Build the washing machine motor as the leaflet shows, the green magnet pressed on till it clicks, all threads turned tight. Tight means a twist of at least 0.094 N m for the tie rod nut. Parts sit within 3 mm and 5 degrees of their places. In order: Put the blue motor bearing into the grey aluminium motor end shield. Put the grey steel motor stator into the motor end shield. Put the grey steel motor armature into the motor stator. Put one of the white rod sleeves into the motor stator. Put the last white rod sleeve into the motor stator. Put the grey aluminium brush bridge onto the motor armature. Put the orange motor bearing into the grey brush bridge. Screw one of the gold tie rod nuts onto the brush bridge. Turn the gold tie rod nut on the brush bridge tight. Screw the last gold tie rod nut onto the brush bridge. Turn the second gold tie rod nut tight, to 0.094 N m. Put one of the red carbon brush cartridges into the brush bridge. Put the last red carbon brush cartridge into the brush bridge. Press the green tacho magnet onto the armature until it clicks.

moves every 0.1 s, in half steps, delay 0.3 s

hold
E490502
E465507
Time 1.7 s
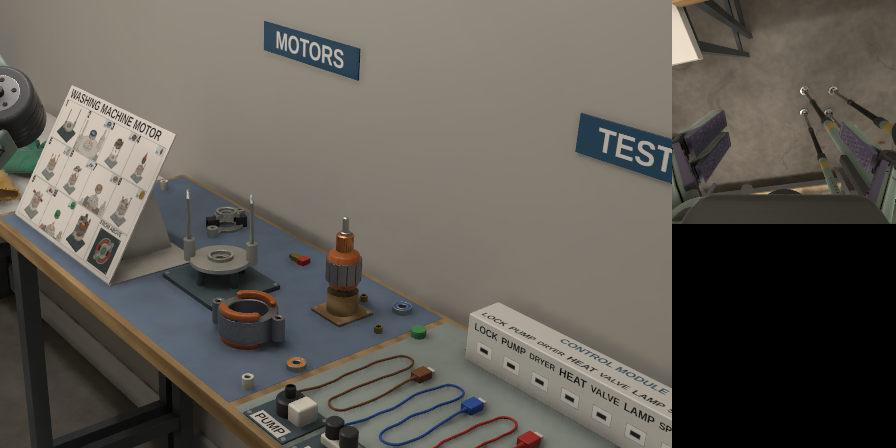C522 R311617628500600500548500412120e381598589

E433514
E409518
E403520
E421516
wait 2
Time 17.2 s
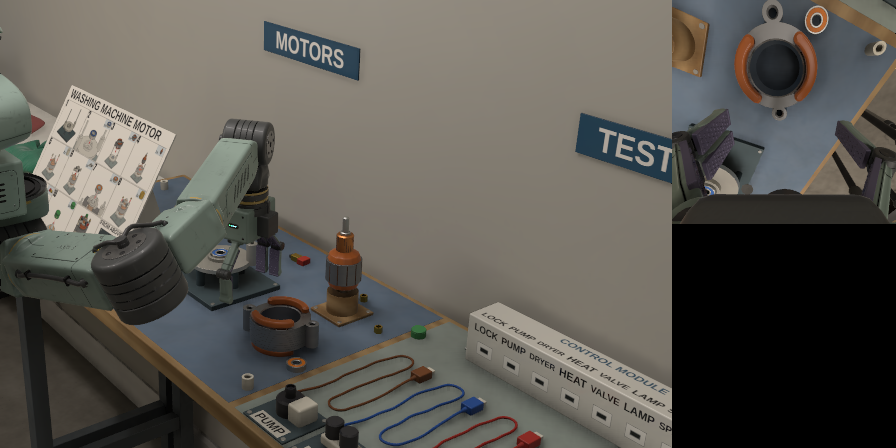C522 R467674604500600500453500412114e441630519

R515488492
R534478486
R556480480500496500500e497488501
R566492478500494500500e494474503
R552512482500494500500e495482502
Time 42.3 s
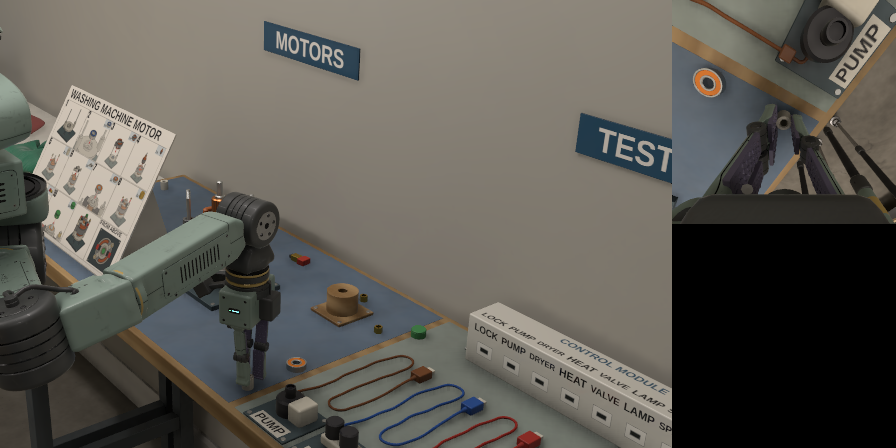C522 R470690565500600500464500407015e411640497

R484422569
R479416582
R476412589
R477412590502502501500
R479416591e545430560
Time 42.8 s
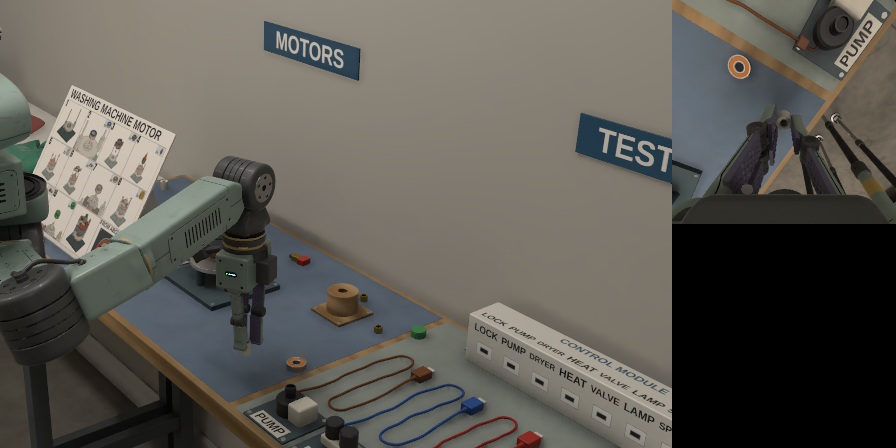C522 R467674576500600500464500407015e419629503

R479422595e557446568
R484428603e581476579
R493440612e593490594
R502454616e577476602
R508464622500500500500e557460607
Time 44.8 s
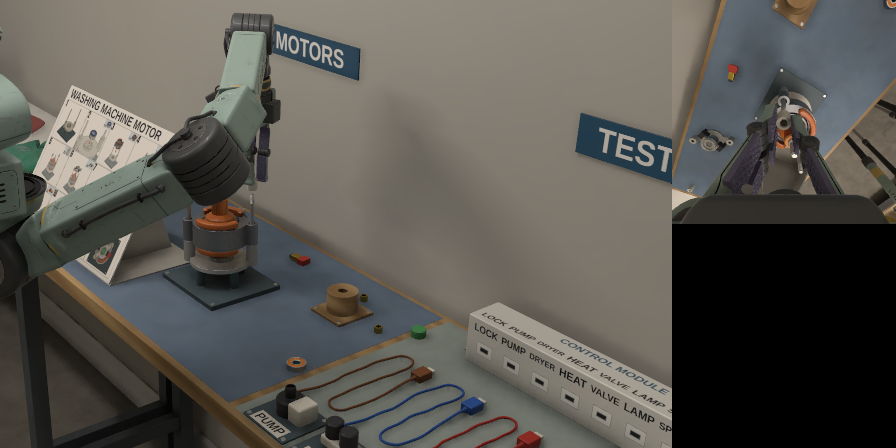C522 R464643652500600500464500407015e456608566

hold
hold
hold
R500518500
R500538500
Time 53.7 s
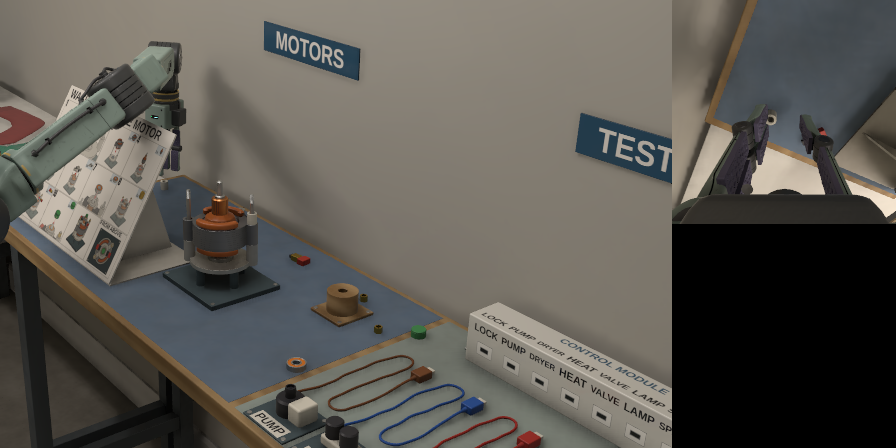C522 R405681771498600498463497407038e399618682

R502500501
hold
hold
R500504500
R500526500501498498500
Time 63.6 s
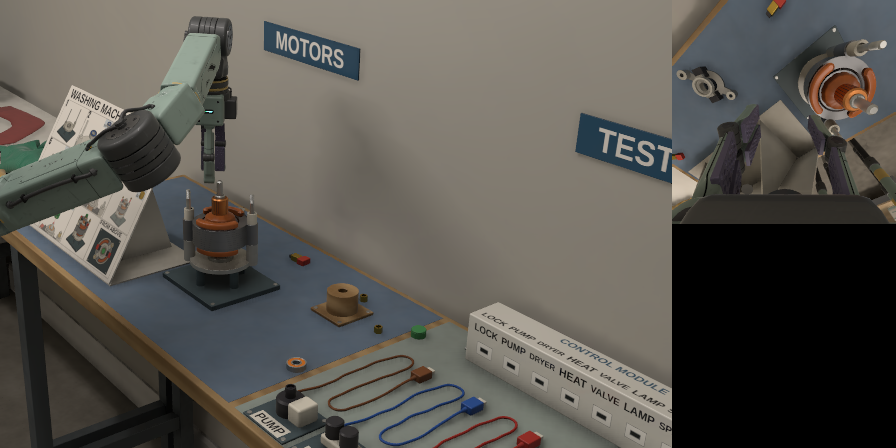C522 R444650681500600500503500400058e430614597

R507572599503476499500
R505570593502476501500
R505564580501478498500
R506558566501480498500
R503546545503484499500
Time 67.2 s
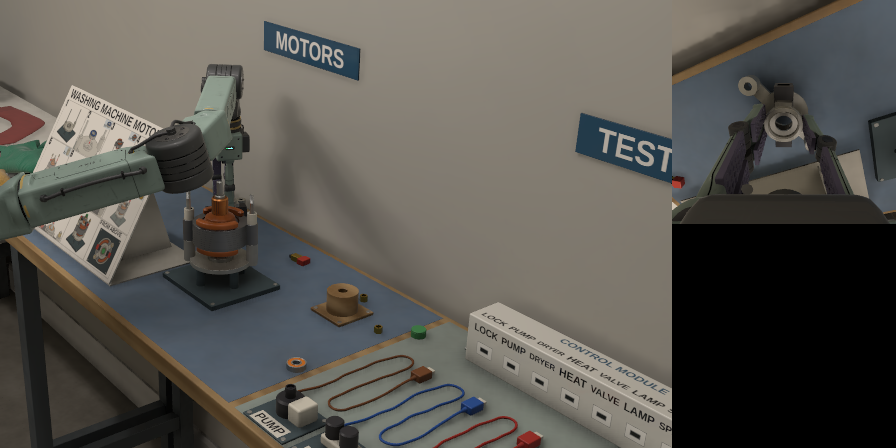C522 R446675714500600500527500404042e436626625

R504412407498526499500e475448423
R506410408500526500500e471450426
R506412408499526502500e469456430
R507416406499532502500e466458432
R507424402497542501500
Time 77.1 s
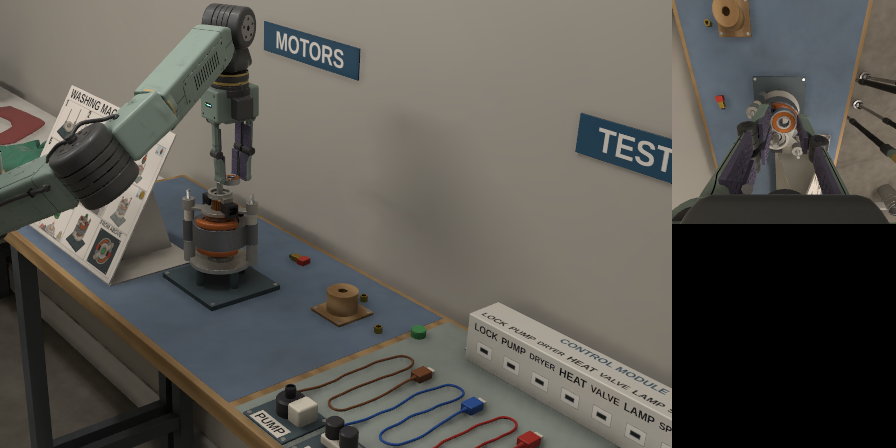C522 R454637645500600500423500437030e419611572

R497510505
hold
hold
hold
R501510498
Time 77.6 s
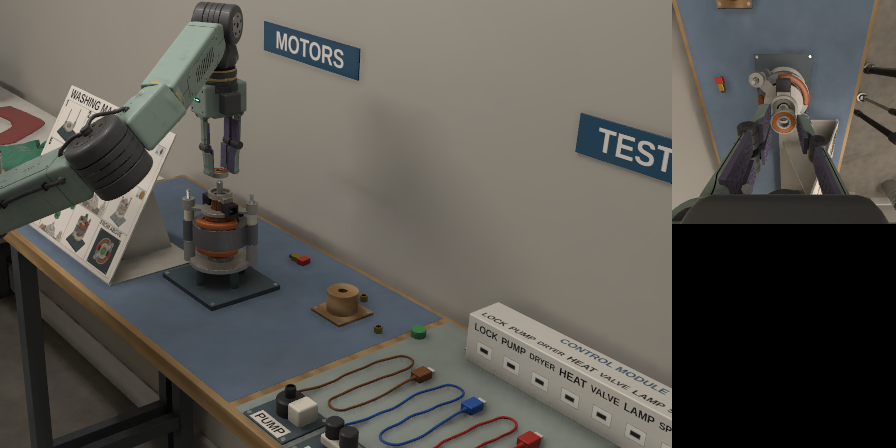C522 R450639653500600500422500438030e420611574

R501520498
R503522499500498500500
R503518499
R500510500
hold
hold
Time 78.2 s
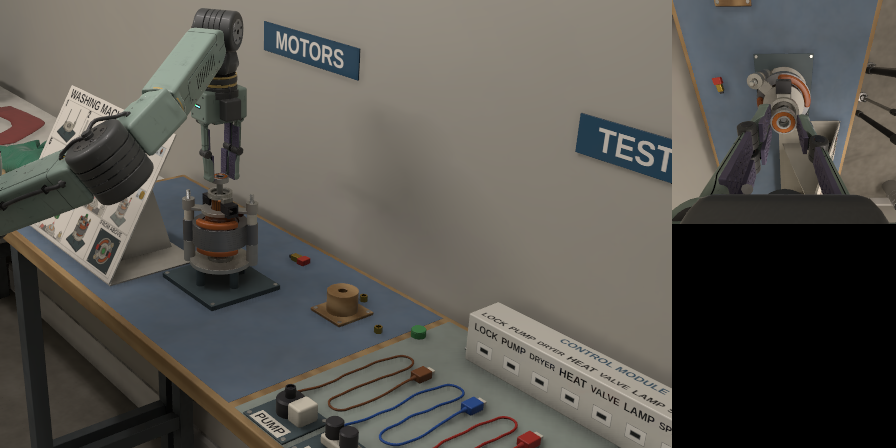C522 R450642653500600500422500437030e421613573

R500512500
R500524500
R500526500
R500518500
hold
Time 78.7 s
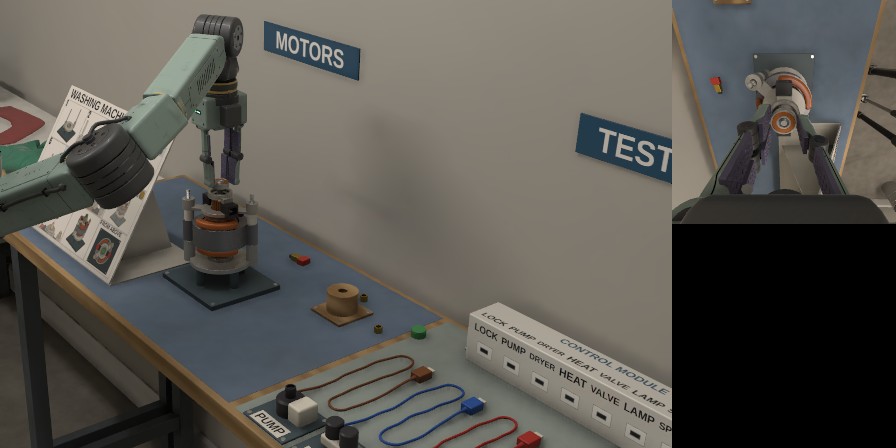C522 R450645653500600500422500437030e421614573

hold
R500504500500500500510
hold
hold
hold
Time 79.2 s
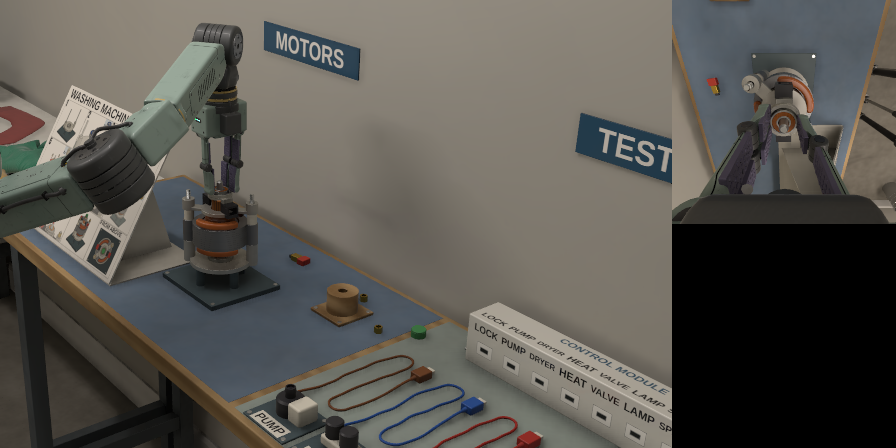C522 R450647653500600500422500437031e421615572

hold
hold
R505490496499502502500
R513474489499506502500
R534464470500510500500
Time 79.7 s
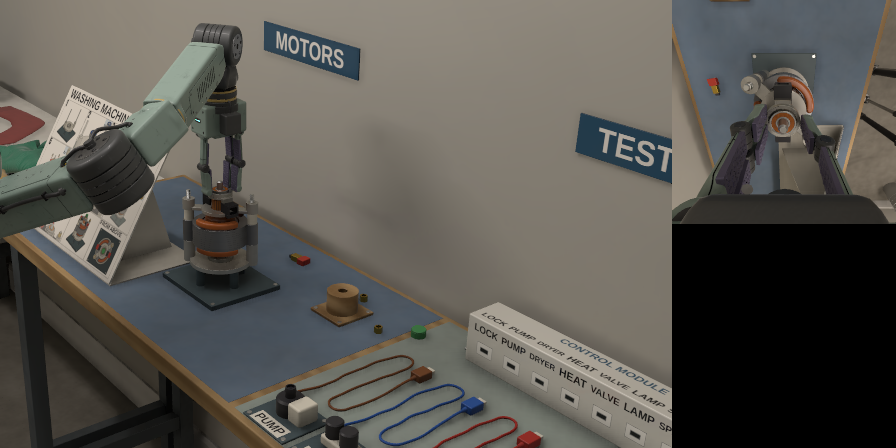C522 R450647653500600500422501437040e421615572

R556468450500512500500
R578482435500512500500
R587500430498510499500
R592522433498508499500
R593540440
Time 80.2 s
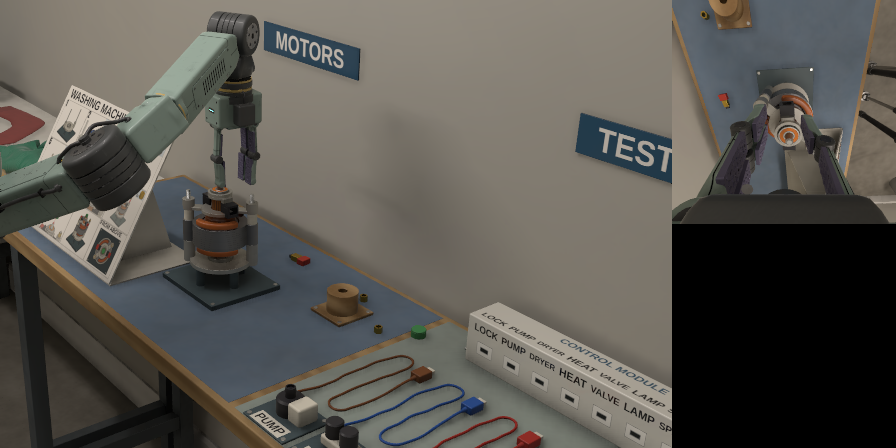C522 R461641644500600500417500444040e420614571

R591554448500502500500
R591564453
R590572455499500497500
R588576458
R585576459499498497500
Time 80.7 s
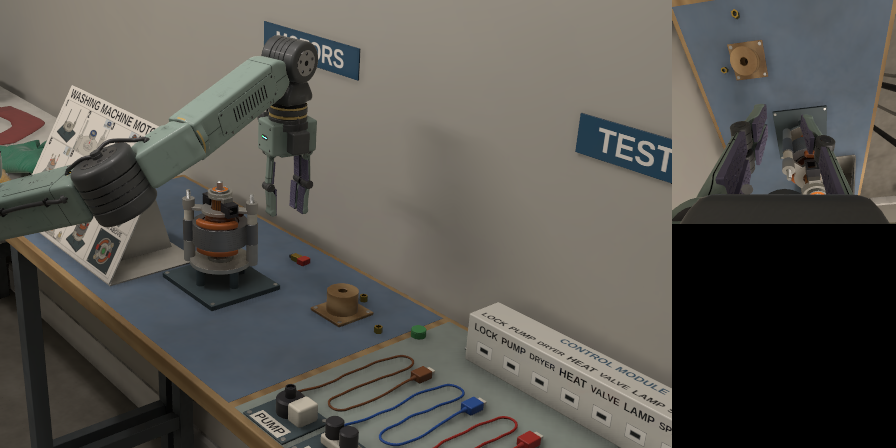C522 R485651629499600500415499447040e423621571

R584576461499496497500
R587578460
R583576463499496497500
R572570466
R560562473
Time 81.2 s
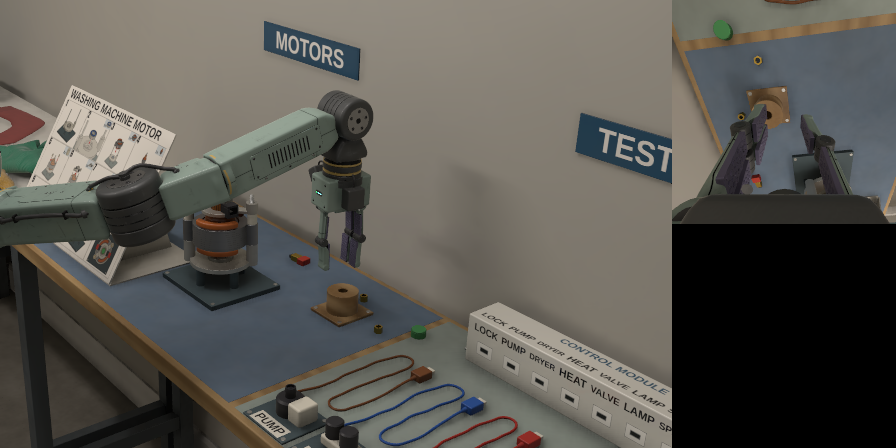C522 R505668619499600500416499446040e429629575

R542548481499498497500
R525534491
R513518498
hold
hold
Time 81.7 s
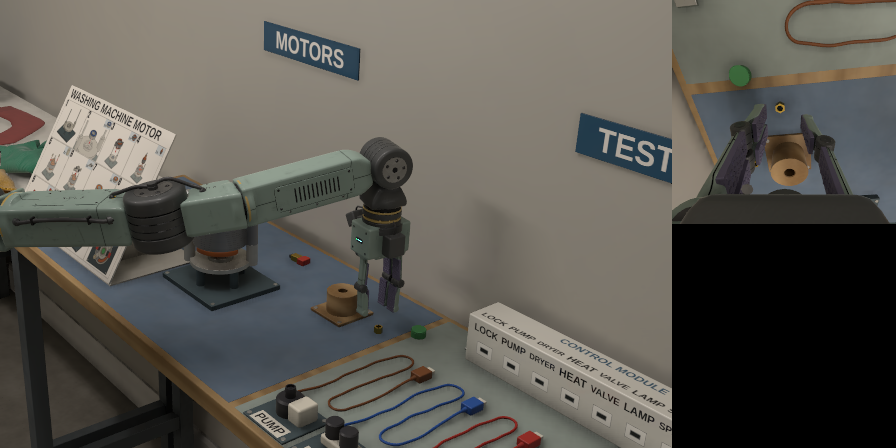C522 R521684611499600500417500444040e435638587

hold
R501518498500496500488
R501534498500492500500
R500538500
R502526501
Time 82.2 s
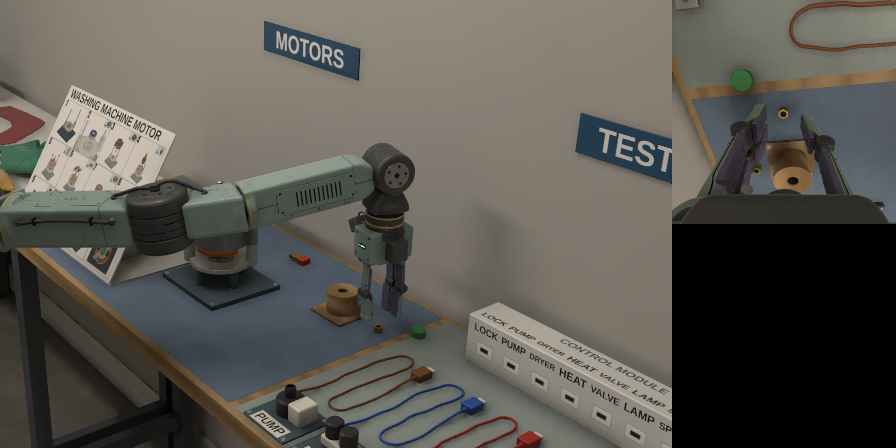C522 R521686611500600500418500443040e435639587

R500514500
R500506500
hold
hold
R500500500500498500472
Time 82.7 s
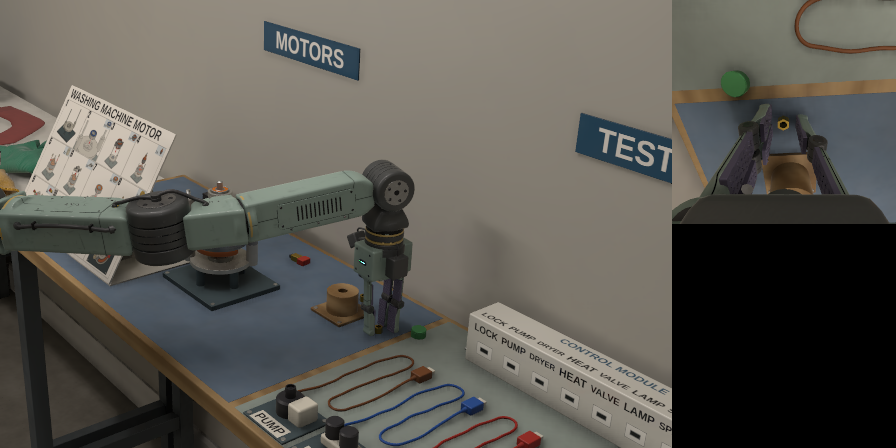C522 R521692611500600500419500441028e435642586

hold
hold
hold
hold
hold
hold
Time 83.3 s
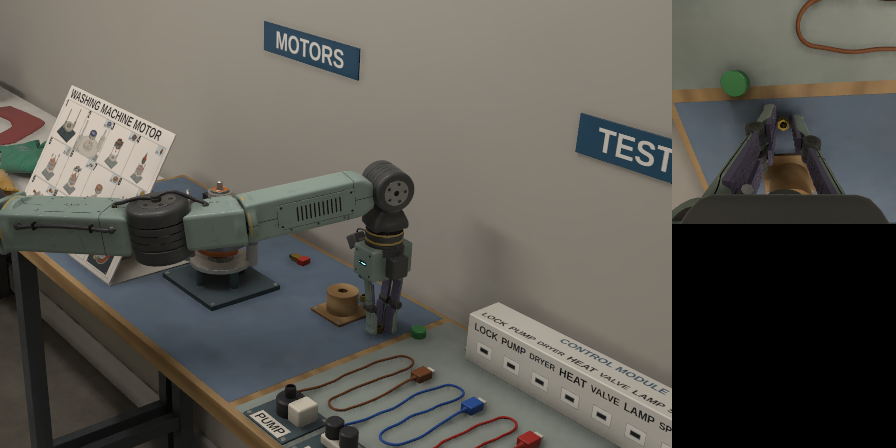C522 R522693611500600500420500441013e435642586

hold
R500496500
R499480502500498500500
R494460506500492500500
R480436517500480500500
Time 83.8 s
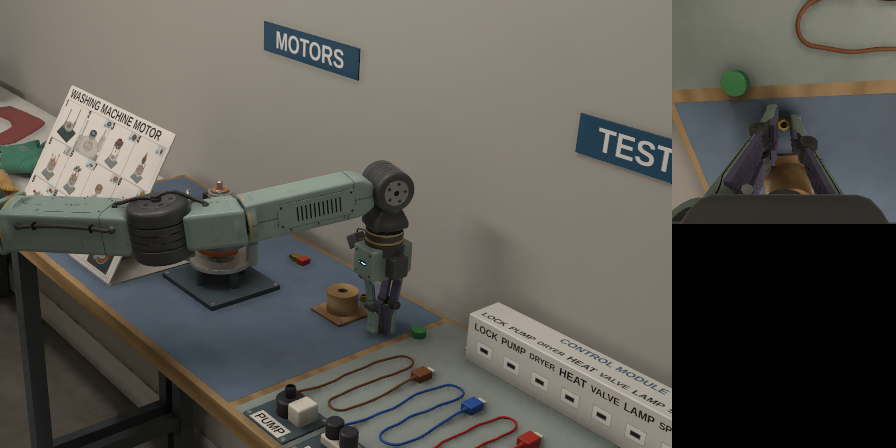C522 R521692611500600500420500441012e435642586

R462418530500470500500
R447410540500464500500
R439410547502458501500
R430418551501454503500
R419424559501448503500
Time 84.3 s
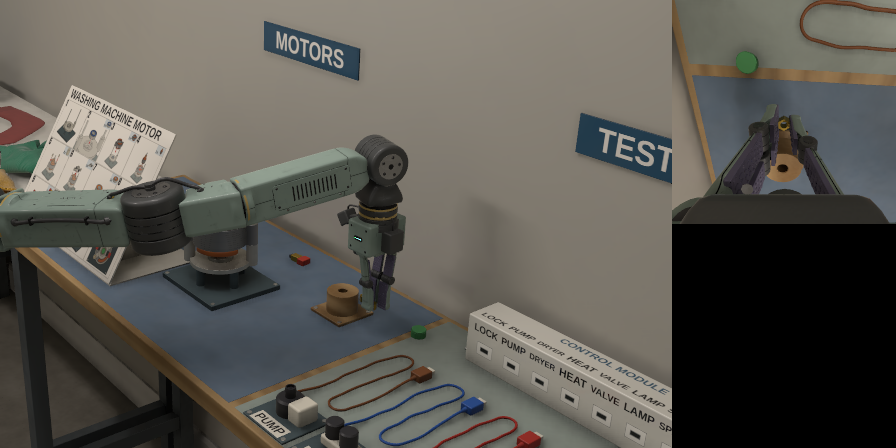C522 R516678616501600500430500428012e433634582

R413434562499446502500e477464479
R410444563501444503500e474452484
R408448567501440503500
R410450563501442503500
R408450567501438503500
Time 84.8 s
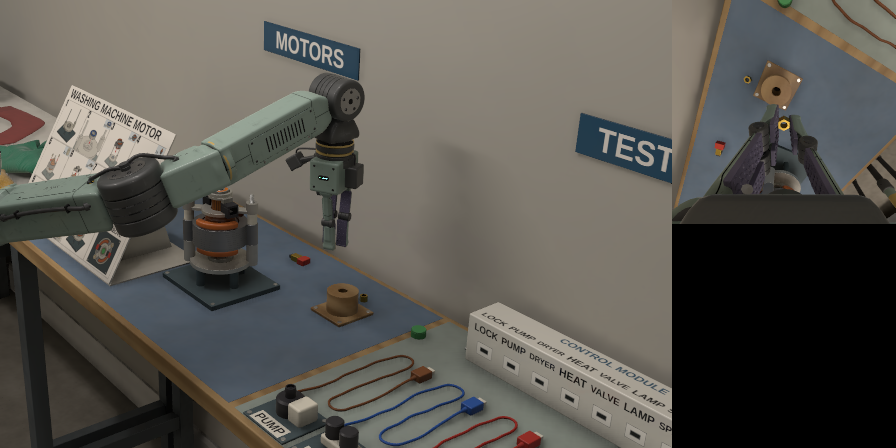C522 R496658630501600500468500405012e427622576

R409454565501436503500
R420464557499438502500
R434474549499442502500
R462494530501458503500
R481508515501474503500
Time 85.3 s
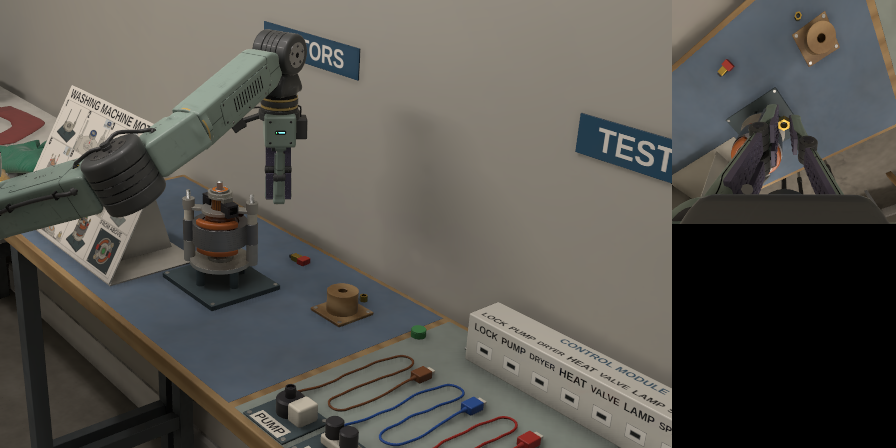C522 R472645646501600500523500403012e424617577

R495510504502488501500
R499504502
hold
hold
R500510500500502500500
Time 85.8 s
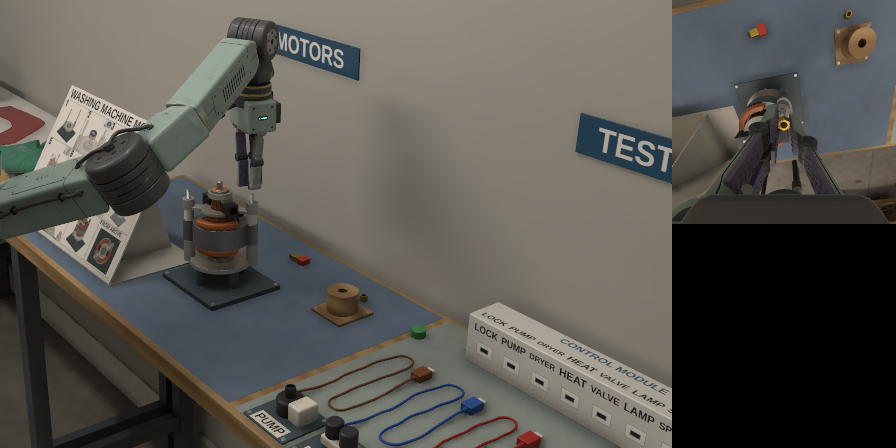C522 R465644652500600500548500412012e426618578

R501520503500504500500
R501522503
R500518500
R501516498
R500516500
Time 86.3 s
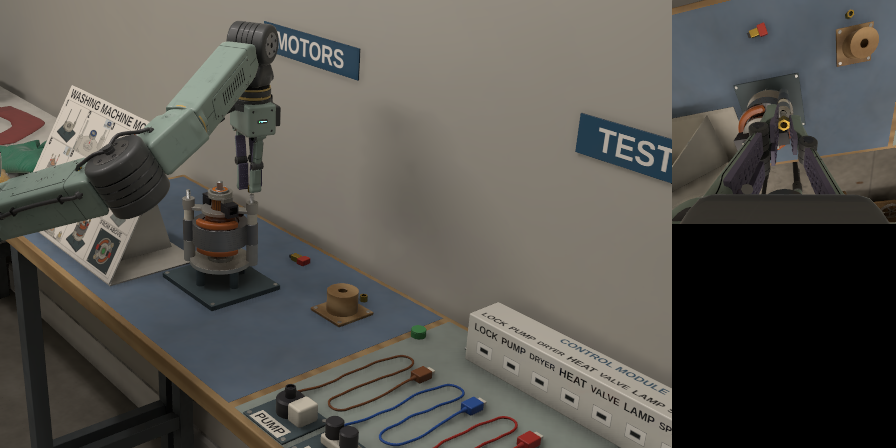C522 R465647652500600500547500412012e426620577

R500510500
hold
hold
R500504500499526502500
R500504500499554502500
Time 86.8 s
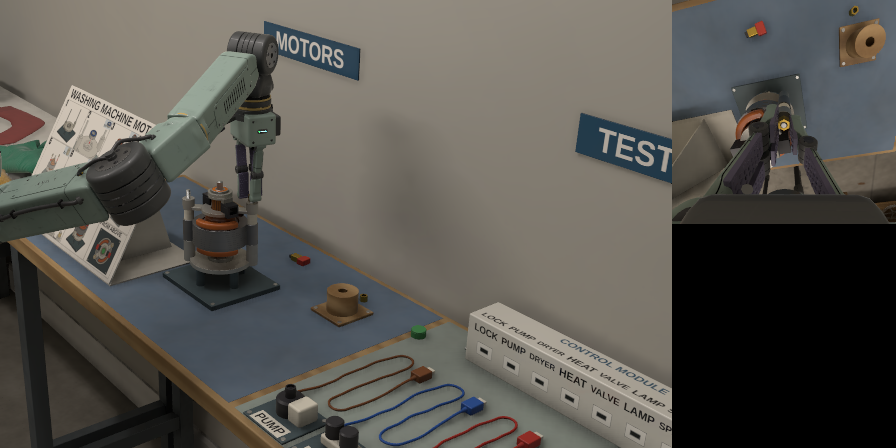C522 R465650652500600500547500412012e426621576

R500504500500582500500e485472494
R500504500500602500500
R498504499500612500500
R498504499500616500500
R498504499500616500500
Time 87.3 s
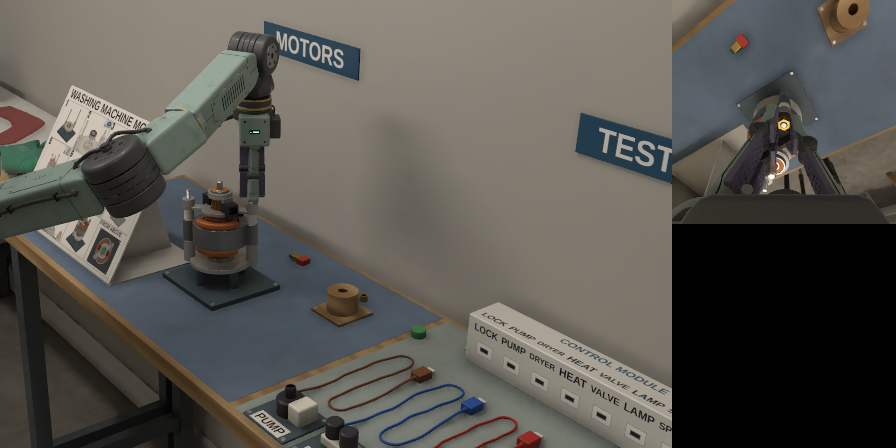C522 R465650652500600500495500400012e424616576

R500504500499614502500e493486501
R500504500499612502500e504504502
R500504500500612500500e502502501
R499504502500612500500e500502500
R499504502500616500500e500500500
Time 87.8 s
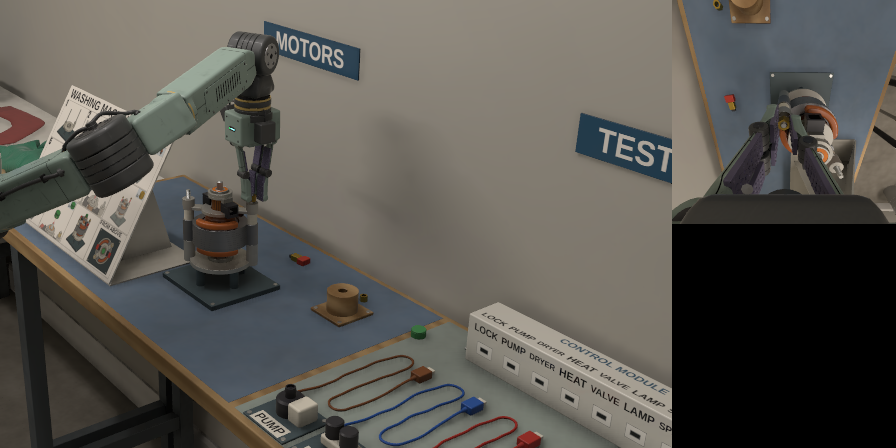C522 R464650652500600500412500453012e421611576

R499504502500612500500e502502501
R499504502500614500500e500498500
R500504500499616502500e502502501
R502504501499616502500e501498503
R502504501499614502500e502502501
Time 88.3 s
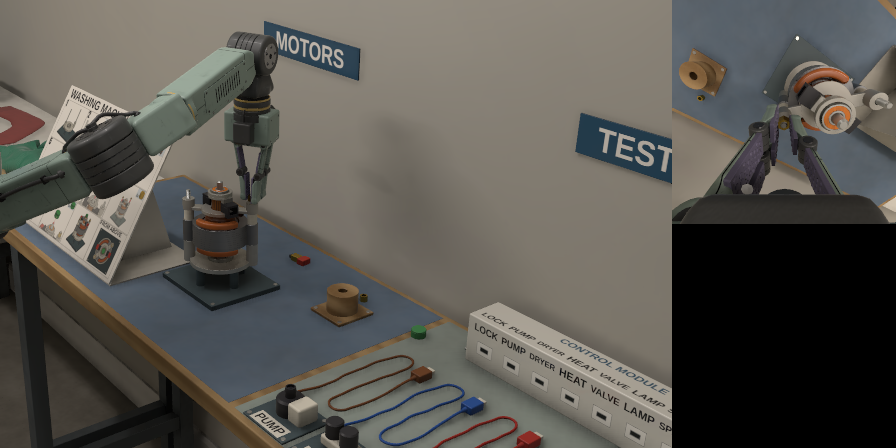C522 R464650652500600500413500550012e420611575

R502504501500614500500e500498500
R502504501498614499500e502502501
R502504501498616499500e499500502
R502504501500614500500e504508500
R502504501500616500500e500500500
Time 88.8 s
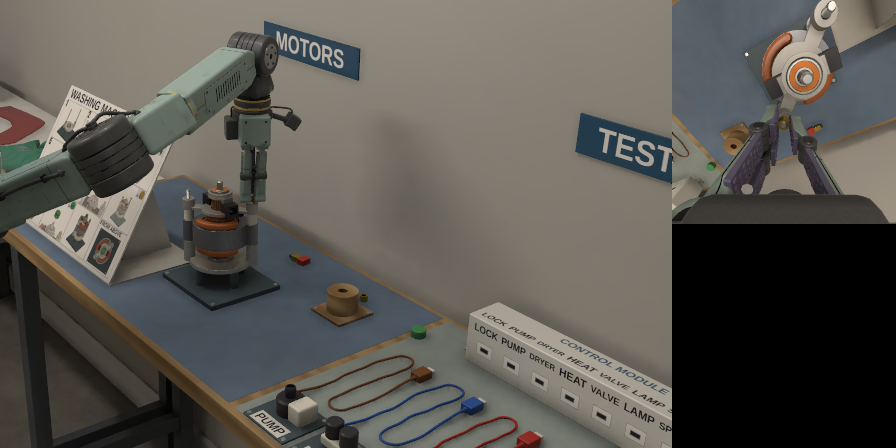C522 R464650652500600500497500600012e421610576

R502504501500616500500e503504499
R502504501500616500500e497496501
R503504499500614500500e499498502
R503504499500610500500e498496499
R501504498500594500500
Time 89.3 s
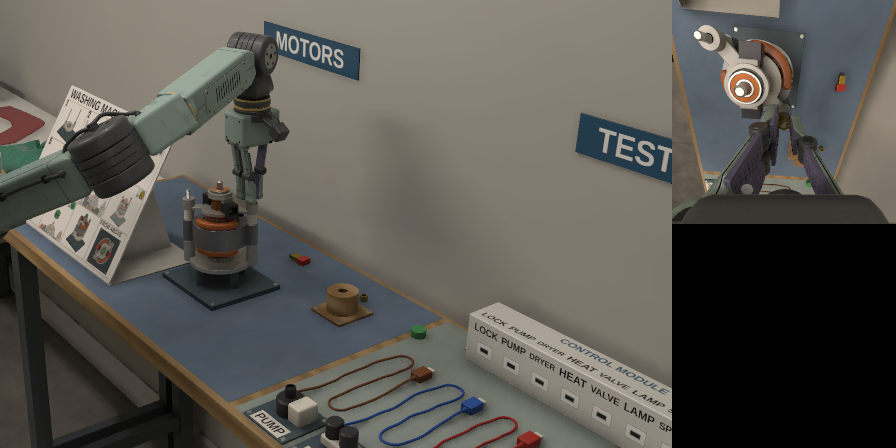C522 R464650652500600500585500553012e421611576

R501504498500570500500e497494501
R501504498499542502500
hold
hold
hold
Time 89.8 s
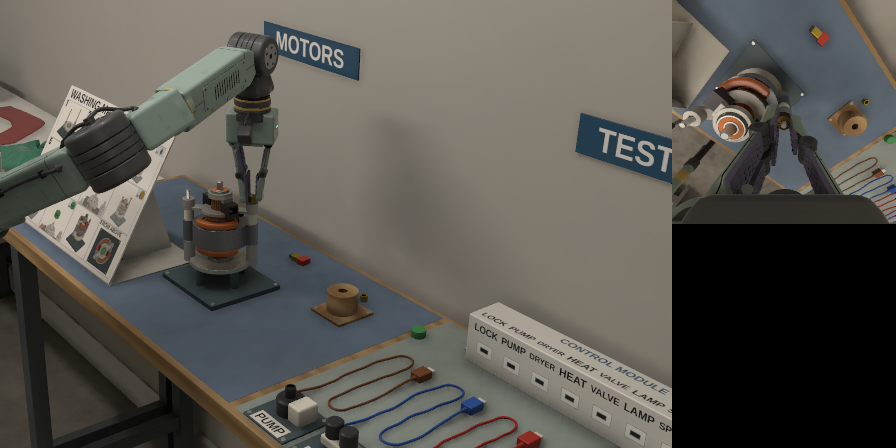C522 R464650652500600500599500486012e420609576

R500504500500500500511
hold
hold
hold
R500498500
hold
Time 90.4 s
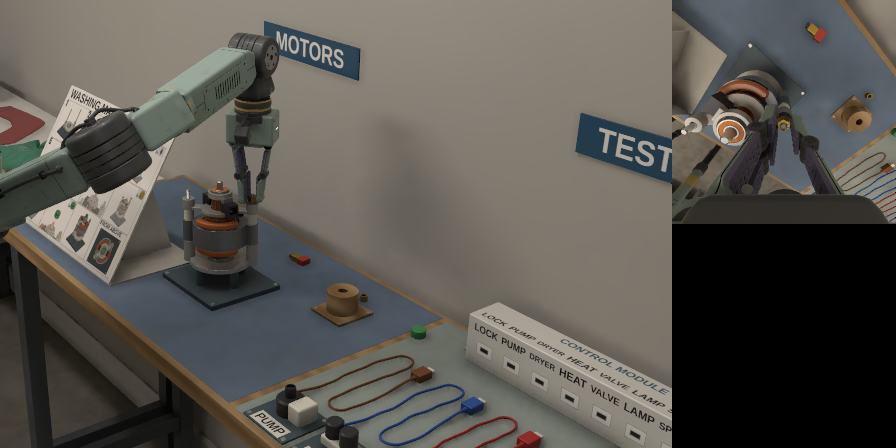C522 R465651652500600500599500483022e420609576

R500500500500480500500
R500500500500446500500e513522500
R500500500500416500500
R500500500500398500500
R499500502500390500500
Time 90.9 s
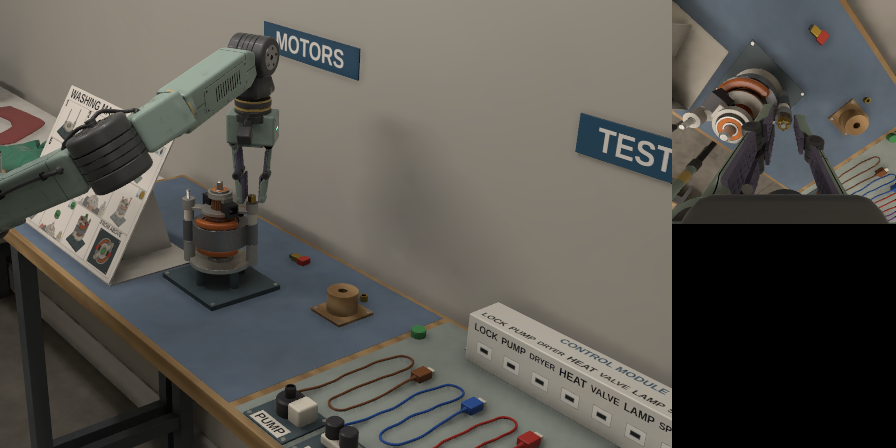C522 R464651652500600500600500501023e421611576

R499500502500386500500
R500502500500384500500
R498500499500386500500e504510500
R498500499500384500500e498496499
R498498499501386498500e495492497
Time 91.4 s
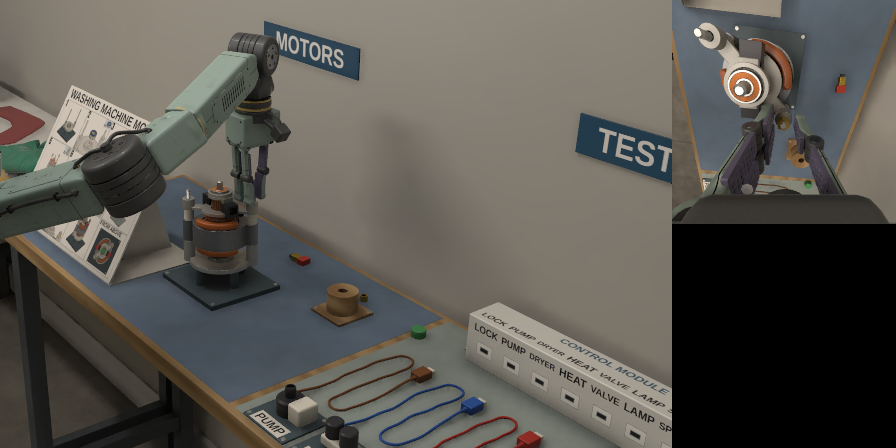C522 R464651652500600500554500584023e425620576

R500500500500388500500
R501500498500386500500e500498500
R500500500500384500500
R499500497500384500500e496494498
R500502500500386500500e498500499
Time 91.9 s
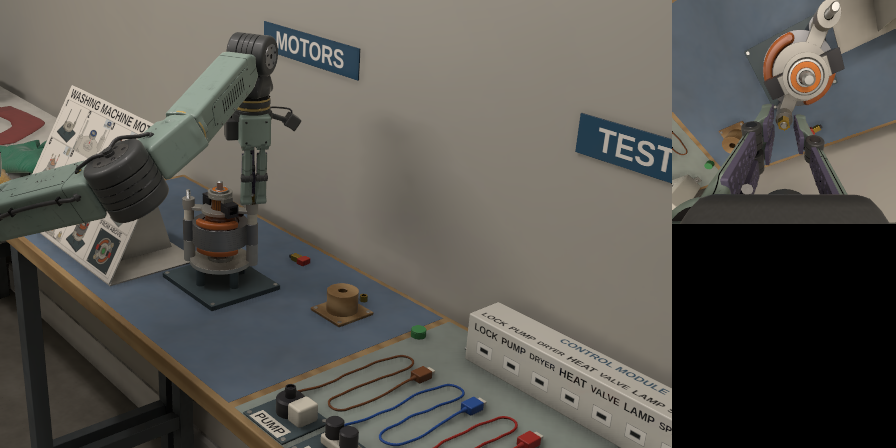C522 R464651652500600500455500589023e425620576

R503500499500384500500e495492497
R500500500500384500500e500500500
R500498500500388500500e500500500
R500500500502386501500e500500500
R500500500500386500500
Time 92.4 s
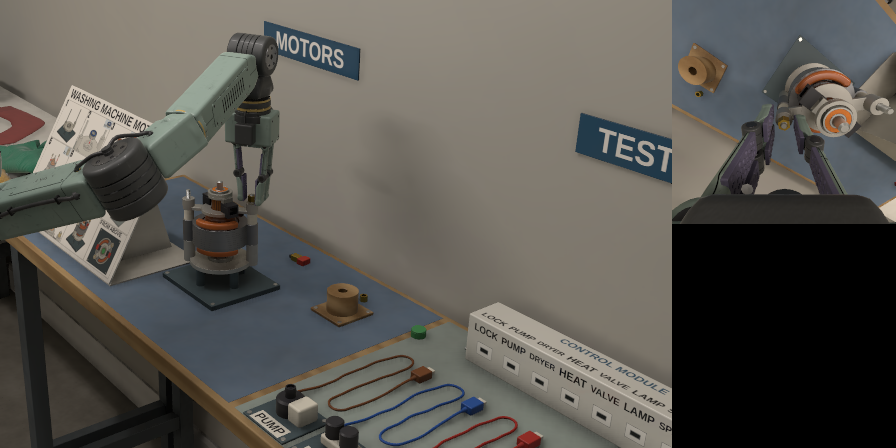C522 R464651652500600500401500516023e425619576

R500500500500384500500e500500500
R502500501500386500500e501498503
R503498499500384500500e496490500
R500500500500382500500
R500500500500388500500e498496499
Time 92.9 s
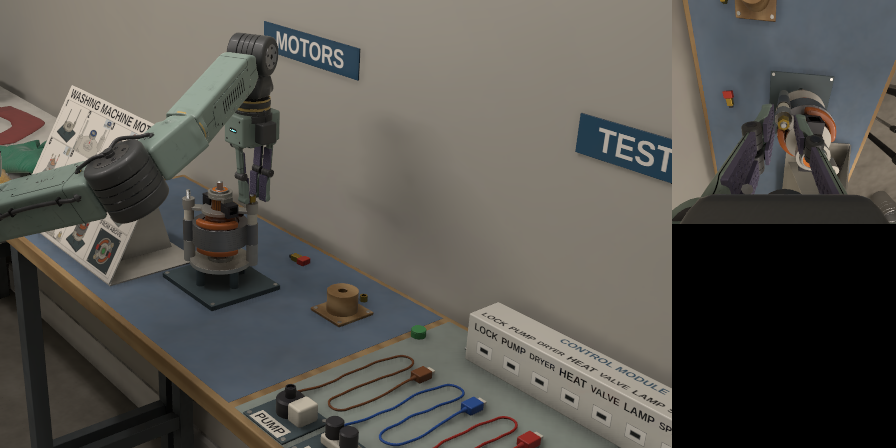C522 R465651652500600500444500417023e425620576

R499502502500400500500e497494501
R500500500500428500500
R500500500500464500500
R500500500500490500500
hold
